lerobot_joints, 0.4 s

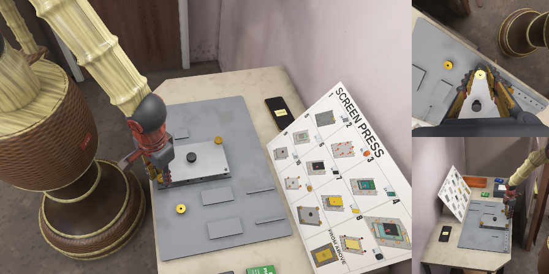R joints 13 13 36 99 0 31 -74, 520 -110 63, 0 0 -100, -88 48 0, 32. Torso joints 231. Base. Camera 716 -440 779, -12 56 -82, 97 24 2
{"j1.pos": 12.8, "j2.pos": 13.3, "j3.pos": 35.9, "j4.pos": 99.4, "j5.pos": 0.1, "j6.pos": 31.3, "j7.pos": -74.2, "grip.pos": 24, "t1.pos": 230.9, "forward.pos": 0.0, "left.pos": 0.0, "turn_left.pos": 0.0}

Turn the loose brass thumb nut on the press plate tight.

{"j1.pos": 12.8, "j2.pos": 13.1, "j3.pos": 36.1, "j4.pos": 99.4, "j5.pos": 0.2, "j6.pos": 31.1, "j7.pos": -125.7, "grip.pos": 24, "t1.pos": 230.9, "forward.pos": 0.1, "left.pos": 0.0, "turn_left.pos": 0.0}
